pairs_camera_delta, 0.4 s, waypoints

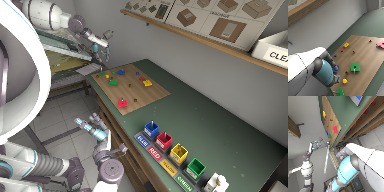R -242 98 640, -69 -72 7, 9 2 100, 119, tips 21 -14 152, 30 130 154, 6 130 155. L -275 -248 1015, -2 78 62, -97 13 -19, 7, tips 22 -39 153, 24 -78 155, 9 -54 93. Base. Camera 1395, 3 -77 -63

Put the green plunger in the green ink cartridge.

R: position x=+0 y=+1 z=+1 rotation rx=+0.0 ry=-0.1 rz=+0.1 thumb thumb_x=+0 thumb_y=+0 thumb_z=+0 index index_x=+0 index_y=+0 index_z=+0 middle middle_x=+0 middle_y=+0 middle_z=+0 | L: position x=-42 y=-12 z=+67 rotation rx=+0.5 ry=-3.3 rz=-2.1 grip=+1 thumb thumb_x=+0 thumb_y=-1 thumb_z=+0 middle middle_x=+0 middle_y=+0 middle_z=+0 | base forward=+0 left=+0 turn_left=+0.0
